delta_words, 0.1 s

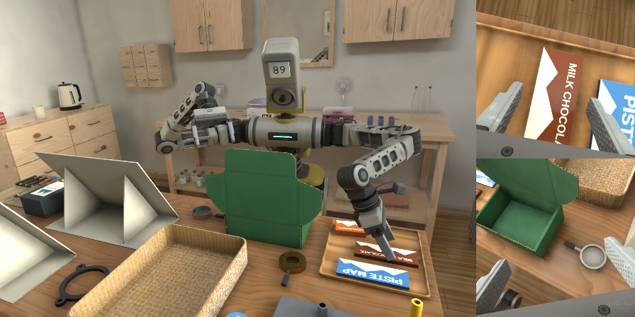R -98 312 1031, 17 71 -69, -97 0 -24, 110. L 360 519 690, 45 87 -19, -40 1 -92, 75. Base. Camera 559, -2 35 94, 100 6 0

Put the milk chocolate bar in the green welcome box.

R right 0 L left 1 down 19 tipaway 0 B500500500
